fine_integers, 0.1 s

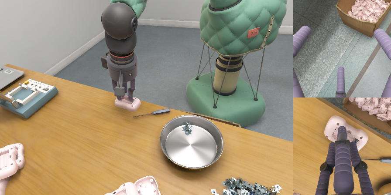R 420 -753 794, -15 -14 -98, -27 96 -10, 28. L 600 49 855, 6 -79 -62, -98 -17 13, 102. Camera 868 -761 1171, -72 12 -68, 29 95 -14
41989,-75291,79351,3919,-29461,1850,2834,59955,4914,85537,18534,-14607,7784,10200

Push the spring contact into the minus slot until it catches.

42002,-75215,79352,3906,-29464,1852,2836,59963,4911,85533,18523,-14611,7804,10198
